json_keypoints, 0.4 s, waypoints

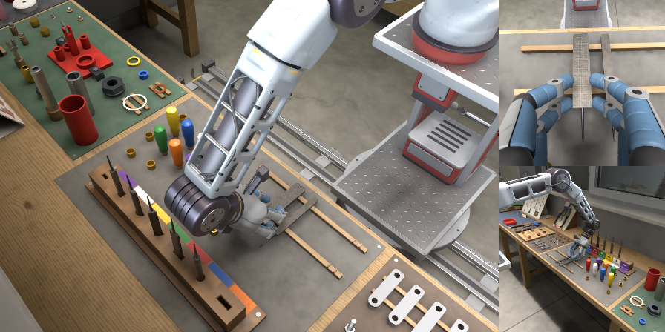R 720 -41 30, -64 0 -77, 0 100 0, 19, tips 18 -18 146, 18 17 147, -18 20 147, -18 -20 147. Camera 1086 286 786, -44 -45 -78, -72 69 0
{"arm": {"points": [796.7, -41.0, 122.4, 719.9, -60.8, 30.3, 719.9, -21.7, 30.2], "thumb": [18.5, -17.8, 146.2], "index": [18.4, 17.4, 146.6], "middle": [-18.4, 20.4, 147.4], "ring": [-18.4, -20.1, 147.3]}}

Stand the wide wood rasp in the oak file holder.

{"arm": {"points": [773.2, -41.2, 155.6, 712.9, -61.7, 51.9, 712.8, -21.0, 51.9], "thumb": [18.5, -18.0, 146.6], "index": [18.4, 18.5, 146.9], "middle": [-18.4, 16.9, 146.9], "ring": [-18.4, -17.7, 146.9]}}
